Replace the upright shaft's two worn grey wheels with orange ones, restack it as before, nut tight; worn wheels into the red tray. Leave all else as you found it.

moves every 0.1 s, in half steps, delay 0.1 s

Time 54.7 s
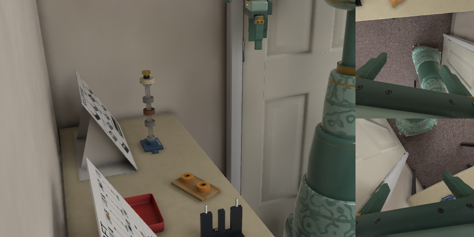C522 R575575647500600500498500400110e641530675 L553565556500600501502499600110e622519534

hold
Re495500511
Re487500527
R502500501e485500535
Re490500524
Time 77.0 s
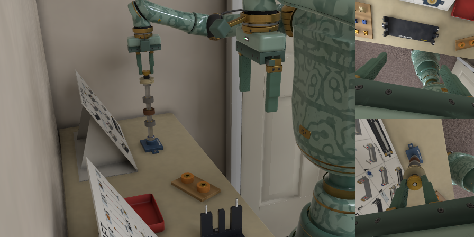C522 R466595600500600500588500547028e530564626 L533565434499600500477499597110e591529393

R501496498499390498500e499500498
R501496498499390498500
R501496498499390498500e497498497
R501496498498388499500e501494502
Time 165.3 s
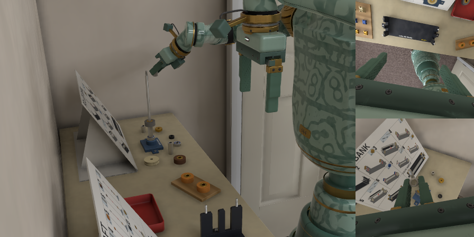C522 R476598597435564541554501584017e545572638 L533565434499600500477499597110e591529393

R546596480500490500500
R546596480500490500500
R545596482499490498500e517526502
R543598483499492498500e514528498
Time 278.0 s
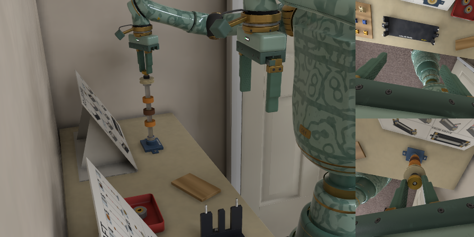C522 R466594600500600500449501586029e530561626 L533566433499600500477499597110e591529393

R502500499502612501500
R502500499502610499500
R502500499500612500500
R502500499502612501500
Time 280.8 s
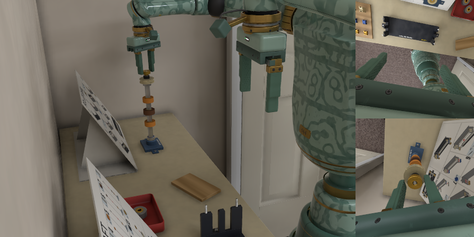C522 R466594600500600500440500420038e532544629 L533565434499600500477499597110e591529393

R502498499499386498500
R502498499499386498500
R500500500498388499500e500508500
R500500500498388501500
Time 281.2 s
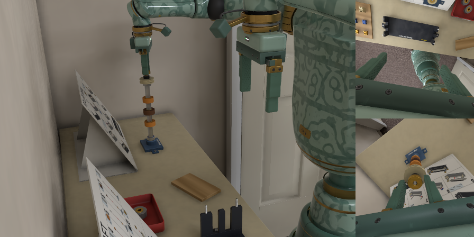C522 R466594600500600500518500402038e532546629 L533566433499600500477499597110e591529393

R500498500498388501500
R502498499500388500500
R502500499500386500500
R500500500499388498500
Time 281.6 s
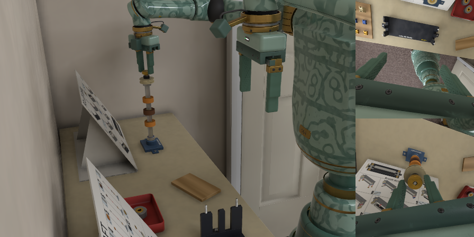C522 R466594600500600500585500447038e532549629 L533565433499600500477499597110e591529393

R500500500499388498500
R502500499500388500500
R502500499498388501500
R500498500498388501500
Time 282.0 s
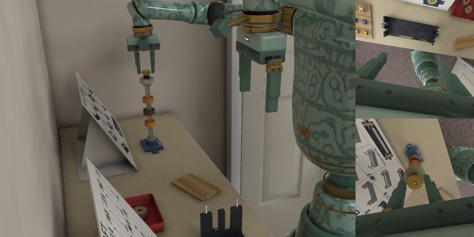C522 R466594599500600500593500536038e532553629 L533565433499600500477499597110e591529393

R500498500500388500500
R500498500500388500500
R502500499499388498500
R502500499499386498500
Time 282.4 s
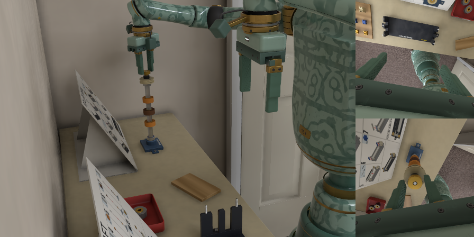C522 R466594600500600500547500589038e531557628 L533565433499600500477499597110e591529393

R502498499498388501500
R500498500498388501500
R500500500500388500500
R500500500500386500500
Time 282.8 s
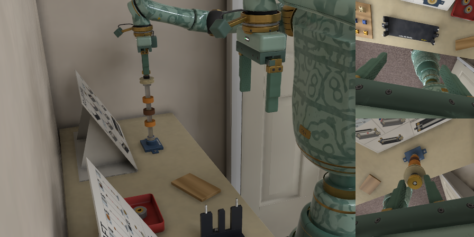C522 R466594600500600500457500590038e530560626 L533565434499600500477499597110e591529393

R502498499499388498500
R502498499499388498500
R502500499498396499500
R500500500498434501500
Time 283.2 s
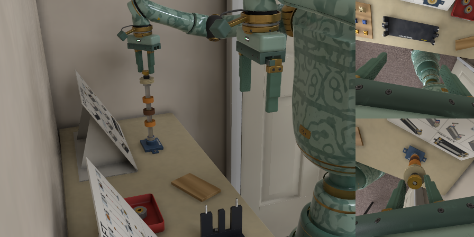C522 R467594600500600500407501535038e530564624 L533565433499600500477499597110e591529393

R500500500500474500500
hold
hold
R502498501500502500478
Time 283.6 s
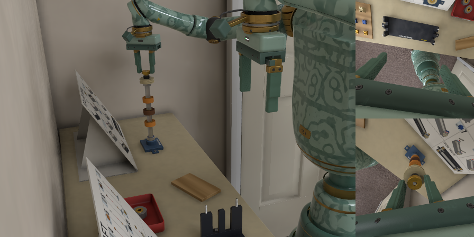C522 R466594599500600500405500531038e530565624 L533565433499600500477499597110e591529393

hold
hold
hold
R500498500500508500500
R500500500500544500500
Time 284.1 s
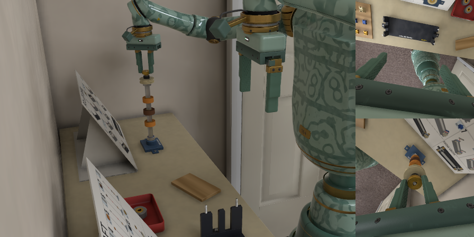C522 R466594599500600500406500533029e530565624 L533565433499600500477499597110e591529393

R500500500502584501500
R502500501502604501500
R502500501502608501500
R502500501502610501500
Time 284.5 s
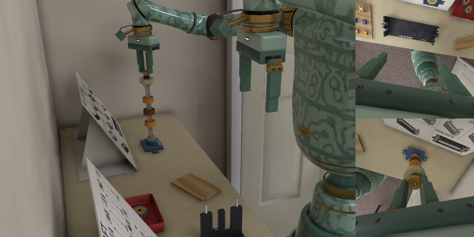C522 R466594599500600500439500579029e530561626 L533566433499600500477499597110e591529393

R502500499502610501500
R502500499502608501500
R502500499502608499500
R502500499502608499500
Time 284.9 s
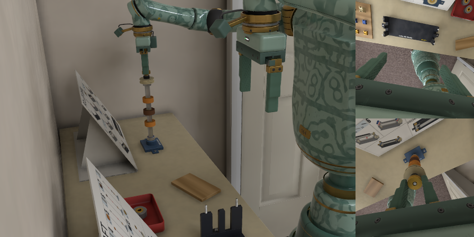C522 R466594600500600499515501599029e531557628 L533565434499600500477499597110e591529393

R502500499502608499500
R502500499502608499500
R502500499502608499500
R502500499502610499500
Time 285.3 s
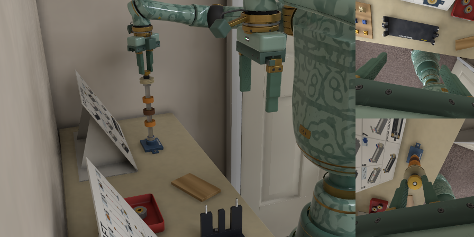C522 R466594600499600500586501550029e532554629 L533565434499600500477499597110e591529393

R502500499502608499500
R502500499502610499500
R502500499500610500500
R500500500500610500500
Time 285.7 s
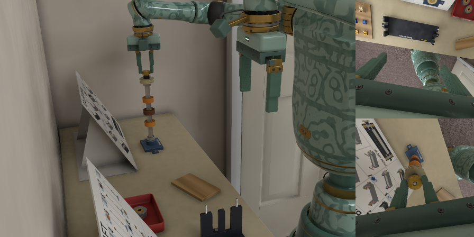C522 R467594600500600500597500474029e532550629 L533565434499600500477499597110e591529393

R500500500502608499500
R500502500502608501500
R500502500501608502500
R500502500501608502500
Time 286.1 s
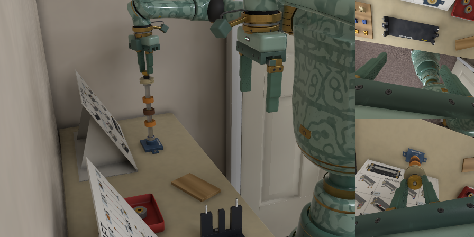C522 R467594600500600500557500418029e532547629 L533565433499600500477499597110e591529393

R500502500502604501500
R498502501502582499500
R499500502502560499500
R499500502502548501500
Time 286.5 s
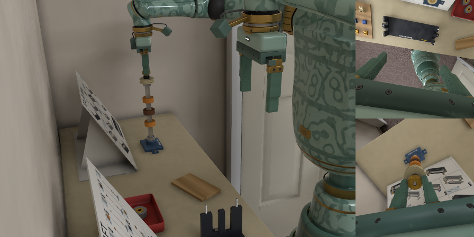C522 R467594599501600500494500400029e532545629 L533565433499600500477499597110e591529393

R499500502502546501500
R499500502502546501500
R499500502502544501500
R499500502502544501500
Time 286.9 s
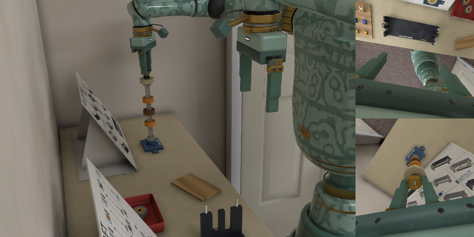C522 R467594599500600499458500409029e532544629 L533565433499600500477499597110e591529393

R499500502502546499500
R499500502502546499500
R499500502502546499500
R499500504502546499500
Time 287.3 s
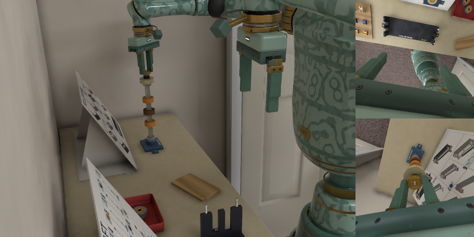C522 R467594599500600499430500428029e532543629 L533565433499600500477499597110e591529393

R499500504502542501500
R499500504502528501500
hold
R501500502
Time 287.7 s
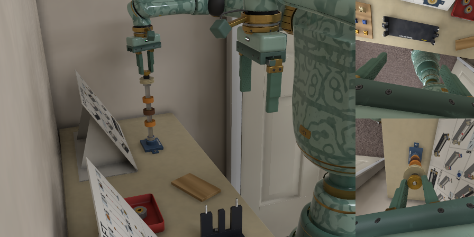C522 R466594599500600500418500443029e532542629 L533565433499600500477499597110e591529393

R501500502500502500500
R501500502500504500500
R501500502500510500500
R501500502502516499500
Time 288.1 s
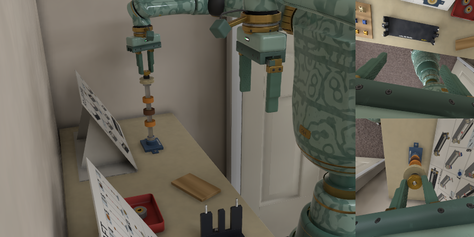C522 R466594599500600500416500445029e532542629 L533566433499600500477499597110e591529393

R501500502502514499500
hold
hold
R502500501500510500500
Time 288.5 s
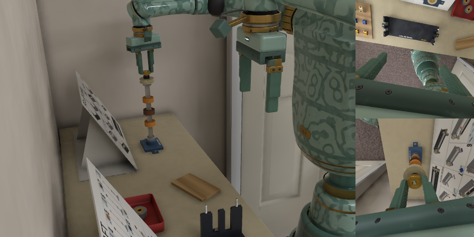C522 R466594599500600500413500451029e532542629 L533565433499600500477499597110e591529393

R502500501500518500500
R502500501500514500500
hold
hold
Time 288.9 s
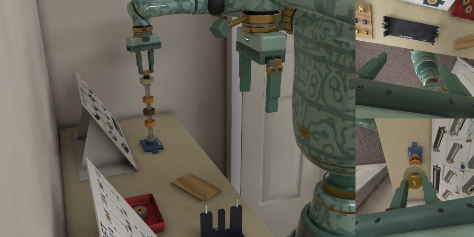C522 R466594599500600500410500457029e533542629 L533566433499600500477499597110e591529393

R502500501500510500500
R502500501500518500500
hold
hold
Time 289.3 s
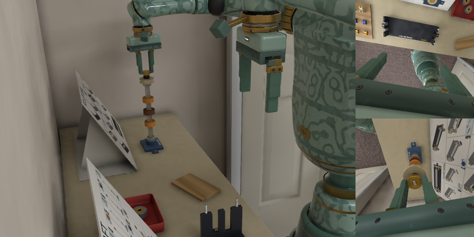C522 R466594599500600500407500464028e533542629 L533566433499600500477499597110e591529393

hold
R502500501502502499510
hold
hold
hold
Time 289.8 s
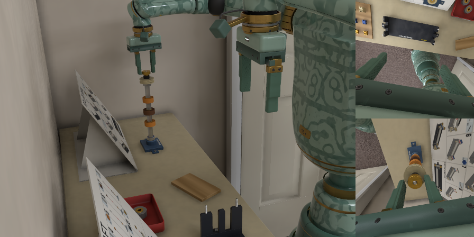C522 R467595600500600500406500465038e533541629 L533565434499600500477499597110e591529393

R499500498499480498500
R500500500498442499500e498504499
R500498500498412501500
R502498499498402501500
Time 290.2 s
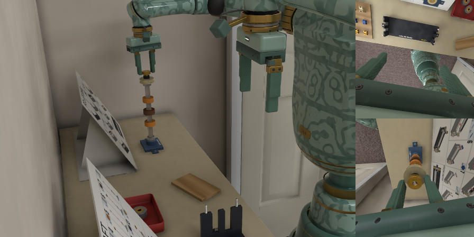C522 R466595600500600500419500441038e532542629 L533566433499600500477499597110e591529393

R502498499500402500500
R500500500500402500500
R500500500499404498500
R502500499499402498500
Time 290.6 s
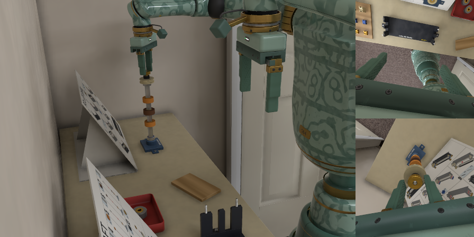C522 R466595600500600500487500401038e532545629 L533565433499600500477499597110e591529393

R502498499500404500500
R500498500500404500500
R500500500498404501500
R502500499499402498500
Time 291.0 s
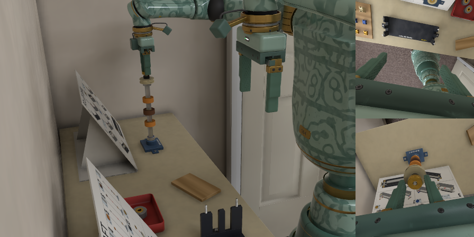C522 R466594599500600500547500412038e532548629 L533565434499600500477499597110e591529393

R502500499499402498500
R500498500500402500500e500504500
R500500500498424501500
R500498500500462500500
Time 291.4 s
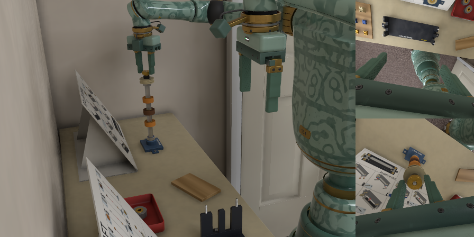C522 R466595599500600500595500468038e532550629 L533566433499600500477499597110e591529393

hold
hold
hold
R502498501500500500478
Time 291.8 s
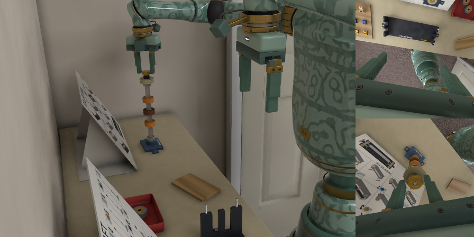C522 R466595599500600500596500472038e532550629 L533565433499600500477499597110e591529393

hold
hold
hold
R500500500500524500500
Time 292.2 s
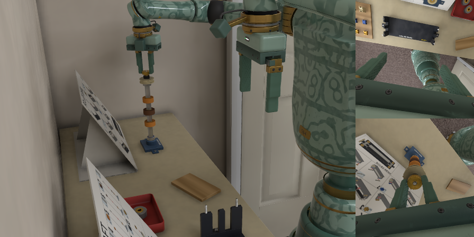C522 R466594599500600500596500471029e532550629 L533565433499600500477499597110e591529393

R500500500500562500500
R500500500501592502500
R500500500500476500500
hold
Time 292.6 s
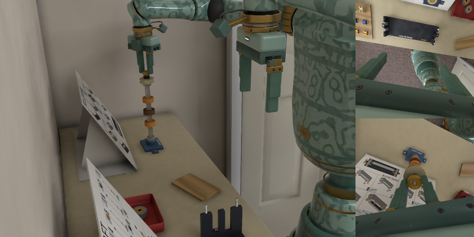C522 R466595599500600500587500450029e532549629 L533565433499600500477499597110e591529393

hold
hold
hold
R501498502500506500500
R501498502500512500500
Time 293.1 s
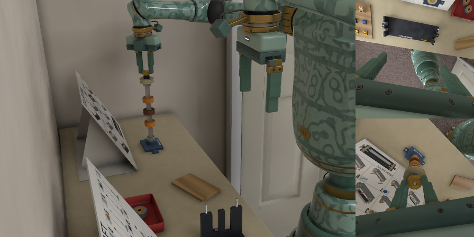C522 R466594599500600500593500462028e532550629 L533565433499600500477499597110e591529393

R501498502500512500500
hold
hold
R500498500500508500500
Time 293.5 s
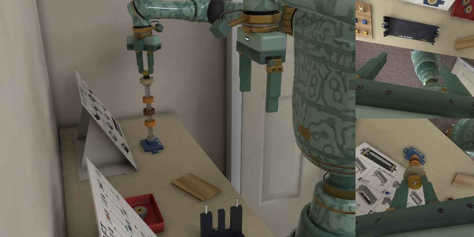C522 R466594599500600500591500458028e532550629 L533565433499600500477499597110e591529393

R500498500500516500500
hold
hold
R501498502500502500500
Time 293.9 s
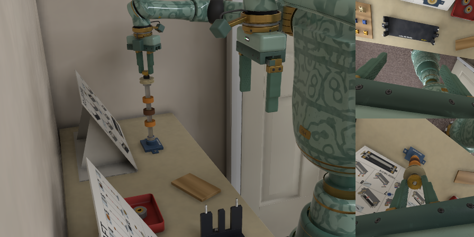C522 R466595599500600500588500452028e532550629 L533566433499600500477499597110e591529393

hold
R501498502500504500500
R501498502500510500500
R501498502500514500500
R500498500500512500500
hold
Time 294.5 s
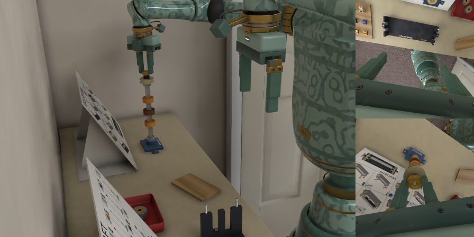C522 R466595599500600500584500446028e532549629 L533565433499600500477499597110e591529393

hold
R501498502500510500500
R501498502500516500500
R501498502500514500500
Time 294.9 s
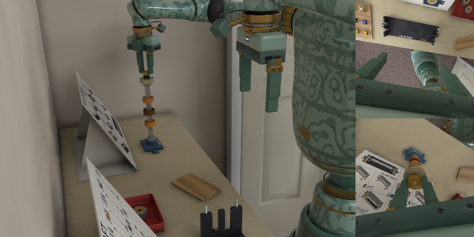C522 R466595599500600500581500442028e532549629 L533566433499600500477499597110e591529393

hold
hold
R500498500500510500500
R500498500500516500500
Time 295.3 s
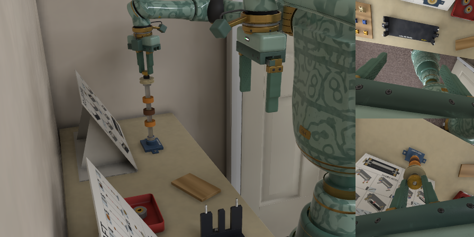C522 R466595599500600500580500440028e532549629 L533565433499600500477499597110e591529393

R500498500500512500500
hold
hold
R501498502500510500500
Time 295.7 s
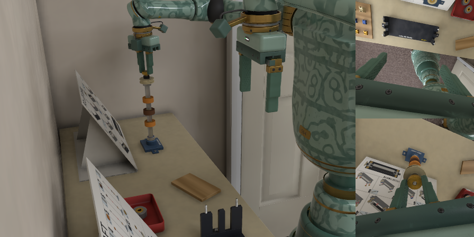C522 R466595599500600500576500435028e532549629 L533565434499600500477499597110e591529393

R501498502500516500500
R501498502500514500500
hold
hold
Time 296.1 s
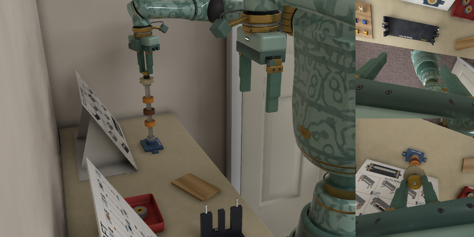C522 R467594599500600500572500430028e532549629 L533565433499600500477499597110e591529393

R500500500500504500522
hold
hold
hold
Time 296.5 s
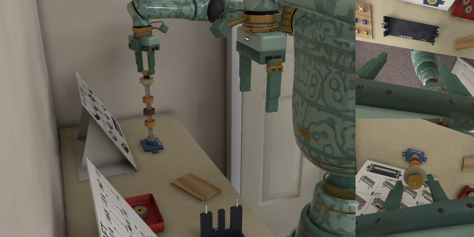C522 R466595600501600500571500429050e532549629 L533565434499600500477499597110e591529393

R502494499
R502478499
R504460499
R516442498
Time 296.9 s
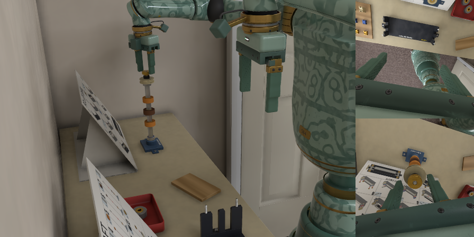C522 R466592600500600500570500429050e532547629 L533566434499600500477499597110e591529393

R534432495
R558440491
R574454489
R568470491
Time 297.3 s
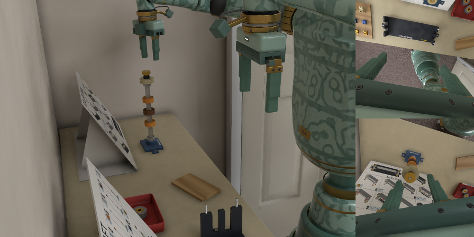C522 R477578598499600500571500429050e537541635 L533566433499600501477499597110e591529393

R549480491
R526490495
R510496497
hold
